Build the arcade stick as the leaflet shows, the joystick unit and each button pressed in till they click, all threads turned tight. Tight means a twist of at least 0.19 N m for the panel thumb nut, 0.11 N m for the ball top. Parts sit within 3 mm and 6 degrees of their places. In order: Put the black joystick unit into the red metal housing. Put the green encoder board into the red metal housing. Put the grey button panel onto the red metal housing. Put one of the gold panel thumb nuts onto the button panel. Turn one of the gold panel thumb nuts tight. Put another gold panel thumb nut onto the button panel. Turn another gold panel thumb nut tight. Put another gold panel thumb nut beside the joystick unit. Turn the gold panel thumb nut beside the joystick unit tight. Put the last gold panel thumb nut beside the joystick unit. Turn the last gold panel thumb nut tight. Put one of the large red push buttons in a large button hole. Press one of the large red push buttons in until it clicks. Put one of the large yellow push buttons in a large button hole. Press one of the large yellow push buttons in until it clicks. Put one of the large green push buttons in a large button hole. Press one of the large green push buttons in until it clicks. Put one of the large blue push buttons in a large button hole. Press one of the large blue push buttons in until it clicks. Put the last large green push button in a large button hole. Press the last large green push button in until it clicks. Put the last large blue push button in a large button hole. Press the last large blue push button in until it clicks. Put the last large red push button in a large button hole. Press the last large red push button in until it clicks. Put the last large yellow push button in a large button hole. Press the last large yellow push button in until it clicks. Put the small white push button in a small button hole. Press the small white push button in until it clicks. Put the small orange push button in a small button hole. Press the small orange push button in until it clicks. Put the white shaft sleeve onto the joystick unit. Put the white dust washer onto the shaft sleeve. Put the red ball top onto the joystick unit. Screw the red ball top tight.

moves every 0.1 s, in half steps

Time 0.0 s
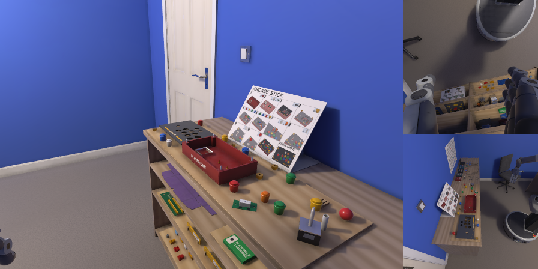C521 R424571290500600500480500598152t500408676i530590678m500590678r470590678e343464331

hold
R500496500
R500490500e500490500
R500480500e500478500
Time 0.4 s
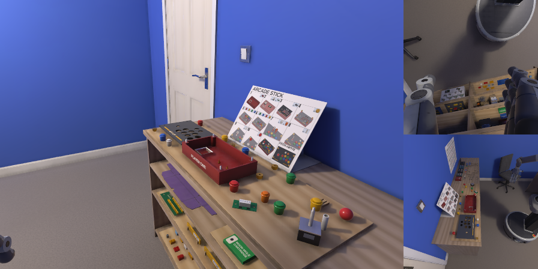C521 R424570290500600500480500598152t500408676i530590678m500590678r470590678e343463331

R500470500e502468499
R500462500e500462500
R500454500e498458501
R500448500e497458502
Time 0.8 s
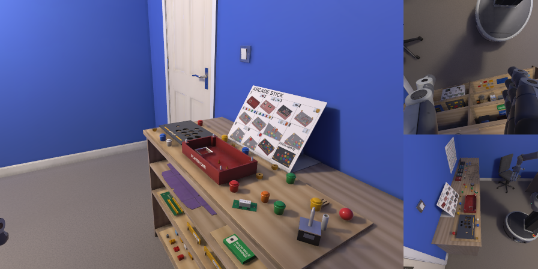C521 R424561290500600500480500598152t500408676i530590678m500590678r470590678e343455332

R500452500e498458501
R500458500e500460500
R500462500e500460500
R500460500e500460500
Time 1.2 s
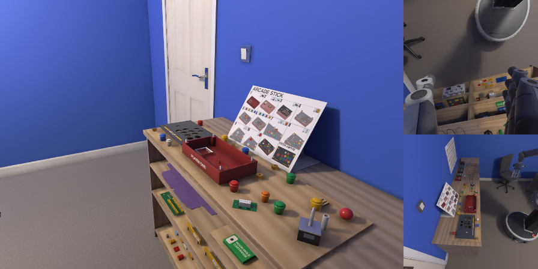C521 R424551290500600500480500598152t500408676i530590678m500590678r470590678e342446332

R500460500e500460500
R500460500e500460500
R500462500e500460500
R500460500e500460500
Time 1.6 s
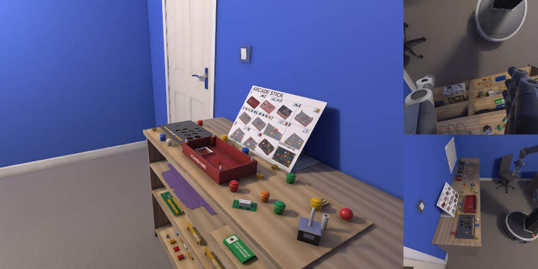C521 R424542290500600500480500598152t500408676i530590678m500590678r470590678e343437332

R500460500e500460500
R500460500e500460500
R500458500e500460500
R500462500e500460500
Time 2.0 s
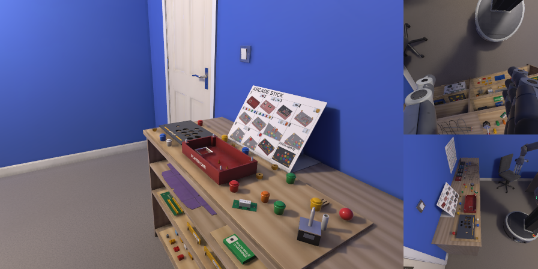C521 R424533290500600500480500598152t500408676i530590678m500590678r470590678e343428332

R500462500e500460500
R500460500e500460500
R500460500e500460500
R498460501e500460500
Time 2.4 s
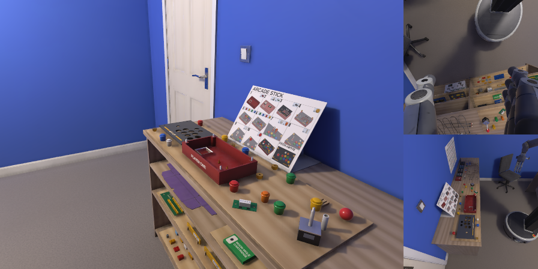C521 R424524290500600500480500598152t500408676i530590678m500590678r470590678e343419332

R500460500e500460500
R500460500e500460500
R500464500e502460499
R500470500e503460498
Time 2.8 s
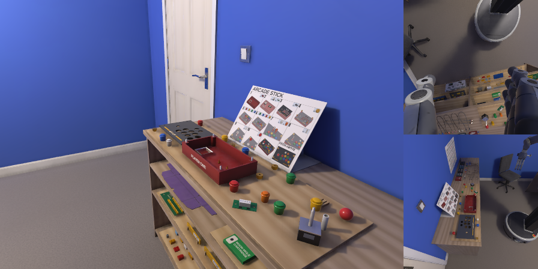C521 R424516290500600500480500598152t500408676i530590678m500590678r470590678e343410332

R500478500e503470498
R500490500e502486499
hold
hold
hold
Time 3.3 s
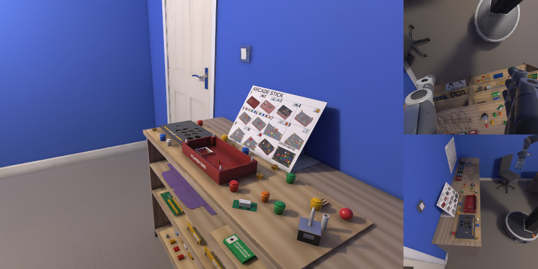C521 R424514290500600500480500598152t500408676i530590678m500590678r470590678e343406331

hold
B502500501
B509500504
B518500508
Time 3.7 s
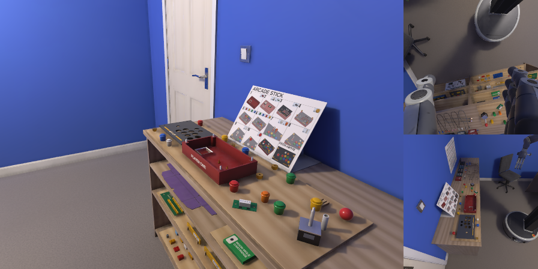C521 R426514291501600500479500598152t500408676i530590678m500590678r470590678e345406332

B526500511
B534500515
B542501519
B549501522
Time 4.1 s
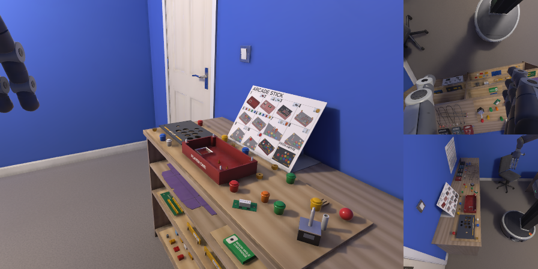C521 R442514299500600500475500597152t500408676i530590678m500590678r470590678e360406337

B555501522
B560501525
R501500502 B563502528
B566502529
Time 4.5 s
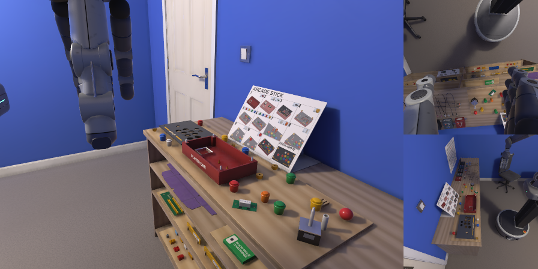C521 R475514320500600500466500594152t500408676i530590678m500590678r470590678e385406348

B569502528
B570502528
B569502529
B567502528
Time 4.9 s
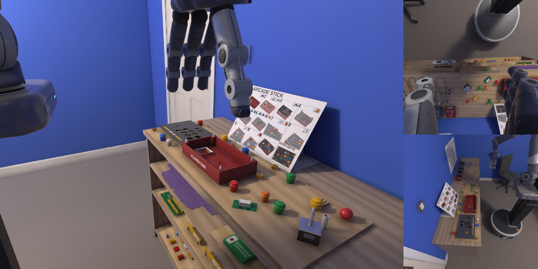C521 R506514343500600500458500591152t500408676i530590678m500590678r470590678e415406363

B564502527
B560502525
B555501523
B550501520
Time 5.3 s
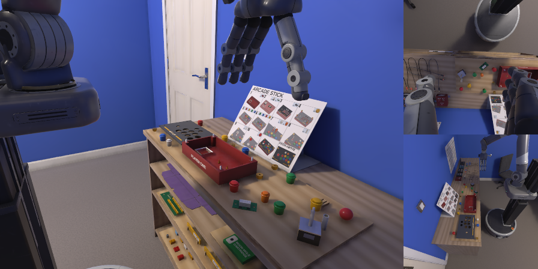C521 R531514365500600500451500587152t500408676i530590678m500590678r470590678e439406379

B544501519
R499498498 B536501515
B527500511
B519500507
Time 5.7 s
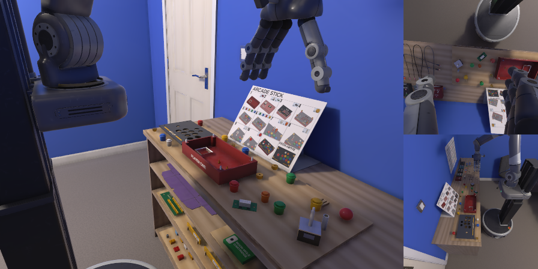C521 R545514378500600500448500585152t500408676i530590678m500590678r470590678e453406389

B511500505
hold
hold
hold
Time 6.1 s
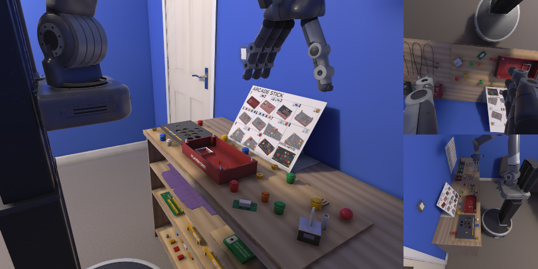C521 R546514380500600500447500585152t500408676i530590678m500590678r470590678e456406391

hold
hold
R502506499500512500500t500507500i500493500m500493500r500493500
R504516495500528500500t500512500i500488500m500488500r500488500
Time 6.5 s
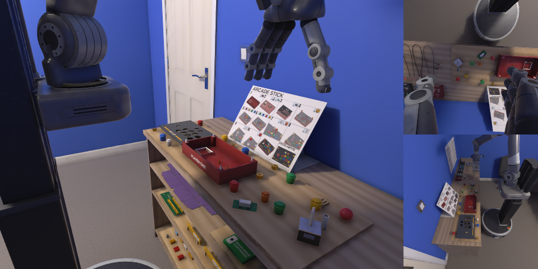C521 R546514380500600500450500587152t500409676i530588678m500588678r470588678e456407391

R510530494500550500500t500511500i500489500m500489500r500489500
R515542493500570500500t500509499i500490499m500490499r500490499
R516546492500580500500t500507499i500489499m500489499r500489499
R515548491500582500500t500506500i500489500m500489500r500489500
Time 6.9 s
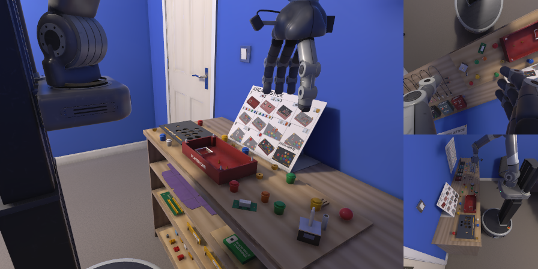C521 R549523378500600500497500600126t500423676i530572678m500572678r470572678e462409391

R515548491499584498500t500507500i500488500m500488500r500488500
R517548490499584498500t500507500i500488500m500488500r500488500
R517548490500584500500t500508499i500488500m500488500r500488500
R517548490500584500500t500509499i500488500m500488500r500488500
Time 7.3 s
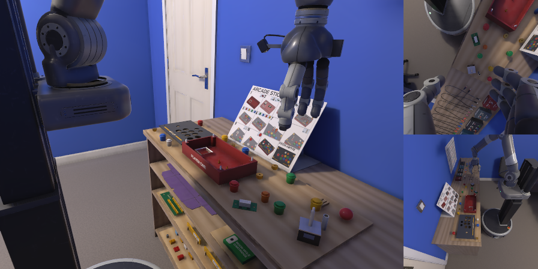C521 R553535376499600500565500576101t500432676i530556678m500556678r470556678e470413392

R516550492499584498500t500509499i500488500m500488500r500488500
R516550492499586498500t500510500i500489500m500489500r500489500
R515548491499586498500t500511500i500495500m500495500r500495500
R515548491499584498500t500511500i500496500m500496500r500496500
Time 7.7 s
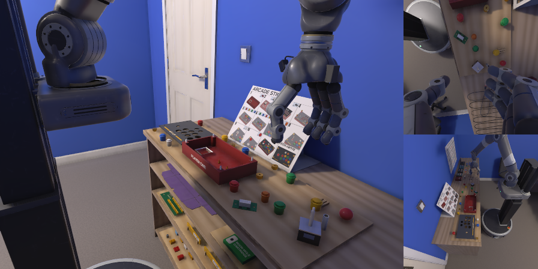C521 R557546374499600500598501520079t500443676i530545678m500545678r470545678e479418394

R515548491499584498500t500511500i500498500m500498500r500498500
R515548491499584498500t500502500
R516550492500584500500t500509499i500494499m500494499r500494499
R517550490499584498500t500505500i500499500m500499500r500499500
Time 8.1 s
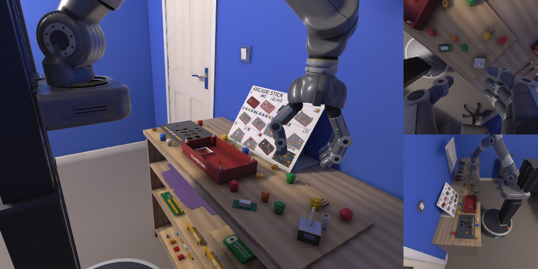C521 R561557372499600500590501456067t500451675i530541678m500541678r470541678e488425398

R517550490499586498500t500501500
R516548492501586497500t500502500i500503500m500503500r500503500
R515548491499584498500i500502500m500502500r500502500
R515548491499584498500t500502500
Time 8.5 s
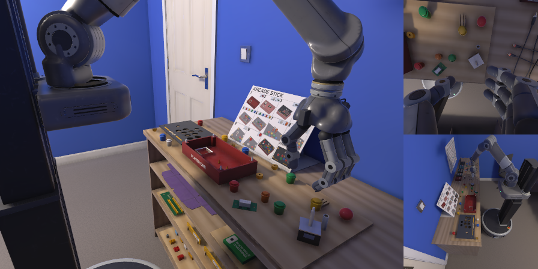C521 R564568369499600500544500410067t500454675i530543678m500543678r470543678e497434403

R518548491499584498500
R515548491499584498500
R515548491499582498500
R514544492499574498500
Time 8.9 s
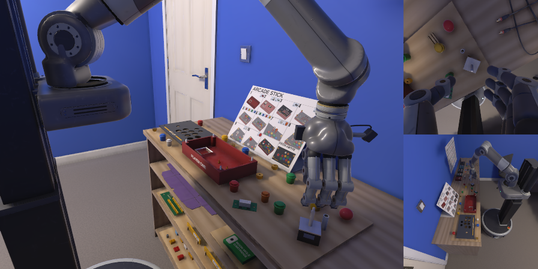C521 R568579367500600500482500402066t500454676i530543678m500543678r470543678e504445409

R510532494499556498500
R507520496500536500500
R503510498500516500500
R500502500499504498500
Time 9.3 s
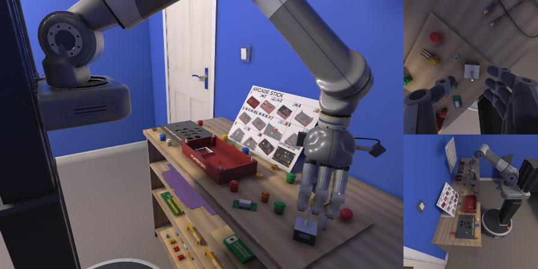C521 R570583367499600500459500409066t500454676i530543678m500543678r470543678e508451411

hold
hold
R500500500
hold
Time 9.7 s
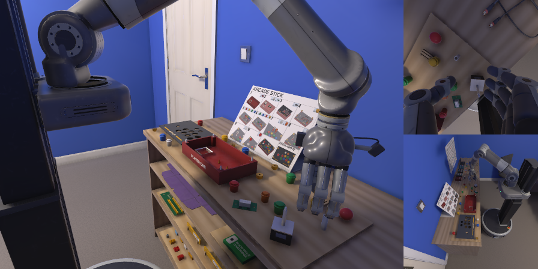C521 R569583367500600500459500409066t500454676i530543678m500543678r470543678e507451411

R496500500
R481500500
R462500499500502500500
R440498501
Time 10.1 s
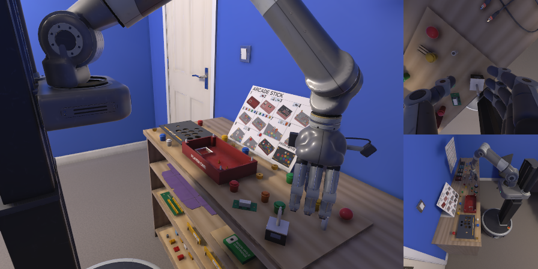C521 R563583367500600500458500409066t500454676i530543678m500543678r470543678e506448412

R431498502500502500500
R443498502500502500500
R465500500
R487502501
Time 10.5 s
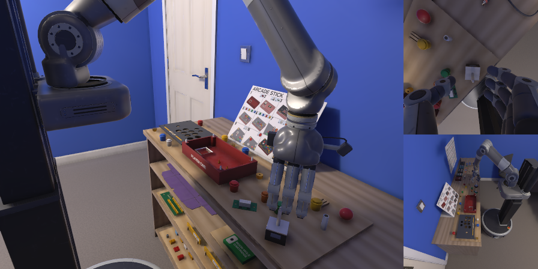C521 R553583367501600500458500409066t500454676i530543678m500543678r470543678e502442412

hold
R498500501
hold
R497502499
R495508499
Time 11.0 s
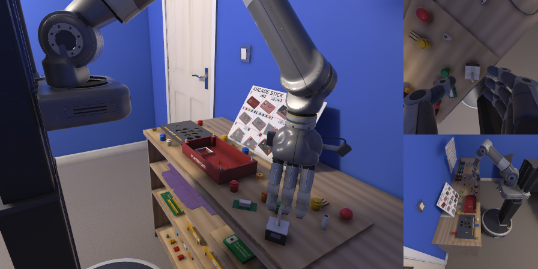C521 R553583367500600500458500409066t500454676i530543678m500543678r470543678e502442412

R490516499500502500500
R486526499
R486536499
R487544498
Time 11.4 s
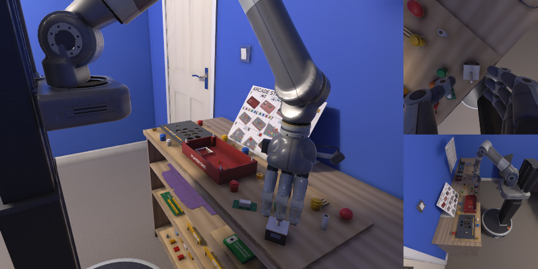C521 R550588367500600500457500410066t500454676i530543678m500543678r470543678e503444411

R493550500
R497552499
R500548500
R500540500
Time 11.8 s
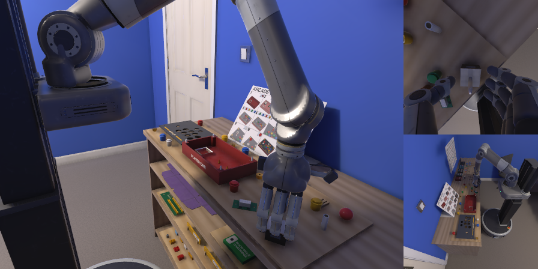C521 R549600366500600500457500410066t500454676i530543678m500543678r470543678e508451408

R500530500
R500518500
R500508500
hold
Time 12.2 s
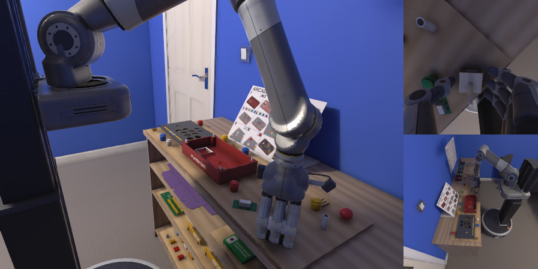C521 R549604366500600500457500410066t500454676i530543678m500543678r470543678e510454407

hold
hold
Rt500505500i500495500m500495500r500495500
hold
Rt500505500i500495500m500495500r500495500
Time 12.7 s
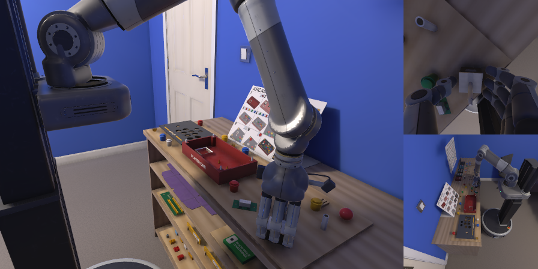C521 R549604366500600500457500410059t500458676i530540678m500540678r470540678e510454407

Rt500505500i500495500m500495500r500495500
Rt500505500i500495500m500495500r500495500
Rt500505500i500495500m500495500r500495500
Rt500505500i500495500m500495500r500495500
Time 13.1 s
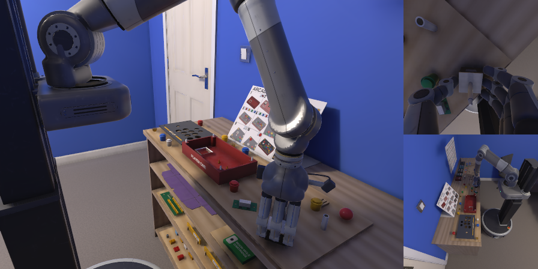C521 R549604366500600500457500410048t500463676i530534678m500534678r470534678e510454407

Rt500505500i500495500m500495500r500495500
Rt500499500i500495500m500501500r500495500
Rt500503500i500499500m500499500r500499500
Rt500513497i500495499m500493499r500495499
Rt500523493i500490497m500488497r500490497
Rt500527491i500487496m500486496r500487496
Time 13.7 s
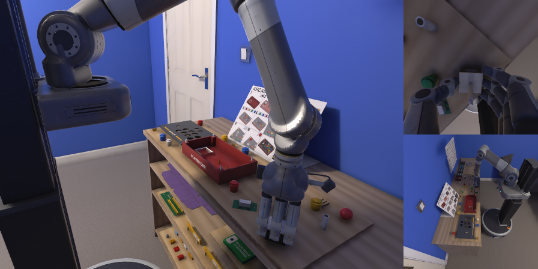C521 R549604367500600500457500410044t500465675i530531678m500533678r470531678e510454407

hold
Rt500526491i500486496m500485496r500486496
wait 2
R498490504500498500500
R496480512500494500500
R488462531500482500500
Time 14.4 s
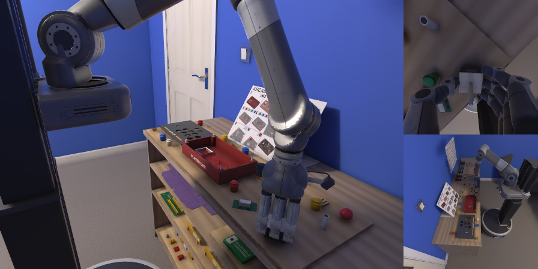C521 R549602368500600500459500409044t500466675i530531678m500533678r470531678e509452408

R479448550500468500500
R474442569500458500500
R470442581501452502500
R468444587501448502500
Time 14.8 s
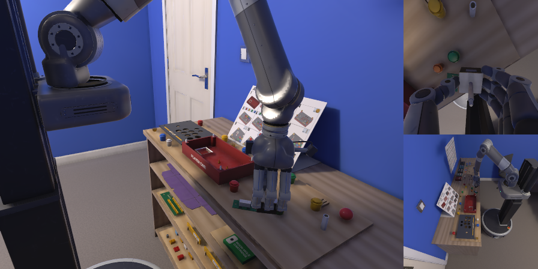C521 R543590382501600500488500401044t500466675i530531678m500533678r470531678e499439414

R466450586501446502500
R463466590501442502500
R463482597501440502500
R462492600500440500500
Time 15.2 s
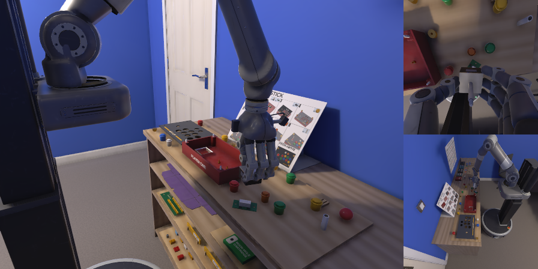C521 R535583402501600500531500405044t500466675i530531678m500533678r470531678e488428421

R460496601500438500500
R460498601501438502500
R462500600501440502500
R460500601501440502500
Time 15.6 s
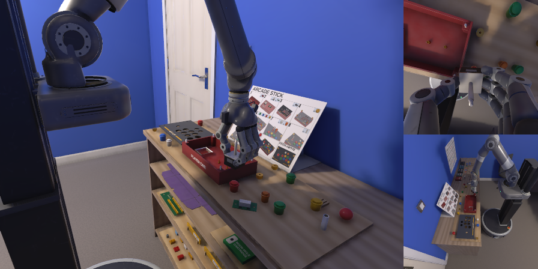C521 R526582424500600500571500430044t500466675i530531678m500533678r470531678e482425428

R460498601501438502500
R460498601500438500500
R460500601500438500500
R460500601503438501500
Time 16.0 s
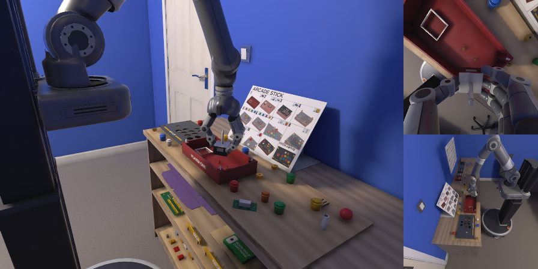C521 R518582447500600500596500471044t500466675i530531678m500533678r470531678e476424437

R461500598503438501500
R461498598500438500500
R460500601500440500500
R463504597502442499500
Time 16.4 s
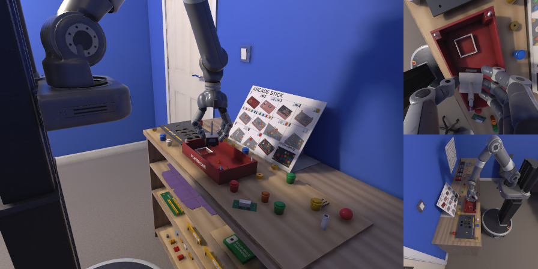C521 R509582469500600500598500519044t500466675i530531678m500533678r470531678e471425445

R467508585503446501500
R476510561501460502500
R486510539500476500500
R492504519
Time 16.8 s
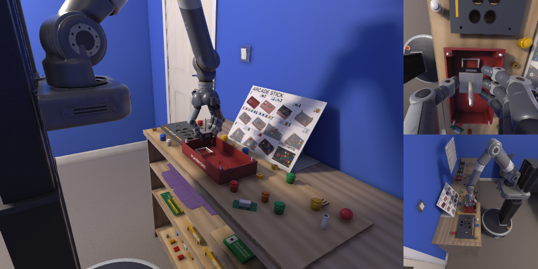C521 R503585483500600500588500548044t500466675i530531678m500533678r470531678e469429451

hold
R500498500502500499500
hold
hold
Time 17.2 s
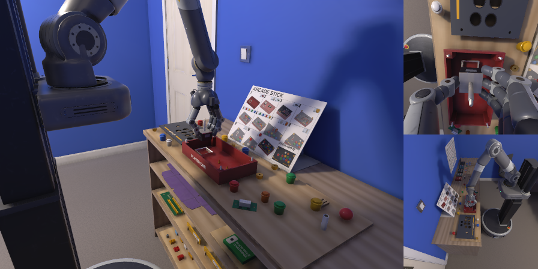C521 R503585484500600501587499549044t500466675i530531678m500533678r470531678e469429451

R501508497
R501520497
R499538498
R498550501
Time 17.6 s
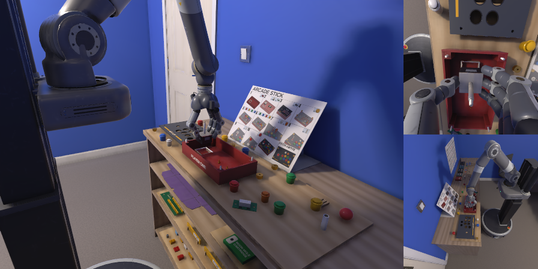C521 R503590484500600501587499549044t500466675i530531678m500533678r470531678e471432453

R497552499
R497544499499500498500
R499534498
R500524500
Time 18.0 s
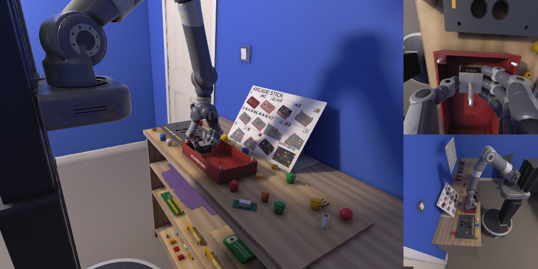C521 R502600484501600500587500549044t500466675i530531678m500533678r470531678e475439458

R500514500
R500508500
R500502500
hold
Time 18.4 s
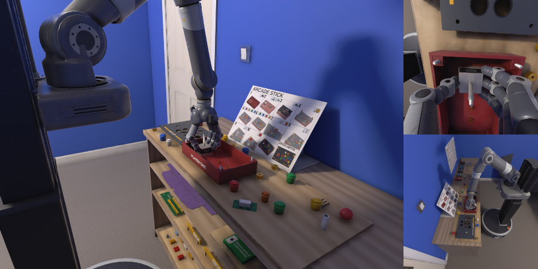C521 R503602484501600500587499549044t500466675i530531678m500533678r470531678e476441459

hold
R500500500
R500504500
R500506500
R500510500
R500514500
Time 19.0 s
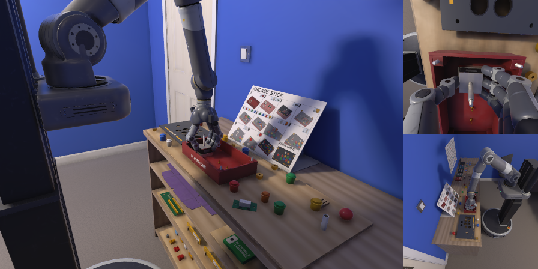C521 R503602484501600500587499549044t500466675i530531678m500533678r470531678e476441459

R500518500
R500520500
hold
hold
R498514501
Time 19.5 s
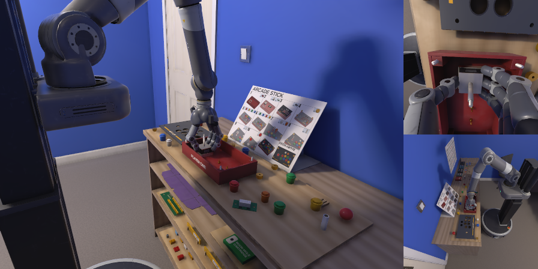C521 R503603484501600500587499549044t500465675i530530677m500532677r470530677e476442460

R498510501
R498506501
R498500501
R498496501
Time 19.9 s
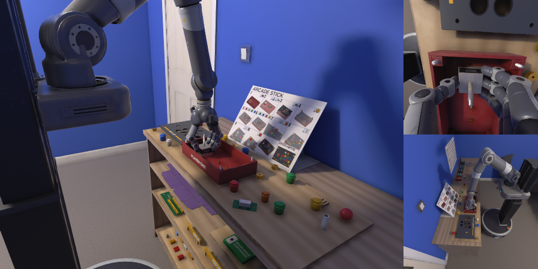C521 R503603484501600500587499549044t500465675i530530677m500532678r470530677e476441459

R498494501
R498492501
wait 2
Rt500513497i500493499m500493499r500493499
R498494501500498500500t500499500i500499500m500499500r500499500
Rt500499500i500501500m500501500r500501500
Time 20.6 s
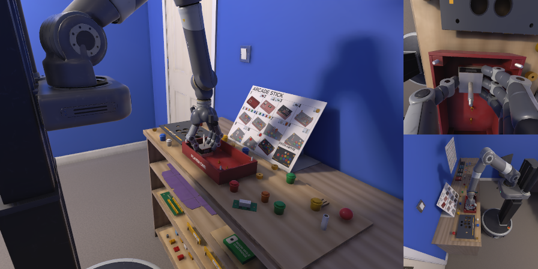C521 R503602484501600500587499549046t500464675i530531678m500533678r470531678e476441459

R498494501t500498500i500502500m500503500r500503500
Rt500497500i500503500m500503500r500504500
Rt500495500i500506500m500505500r500506500
Rr500505500
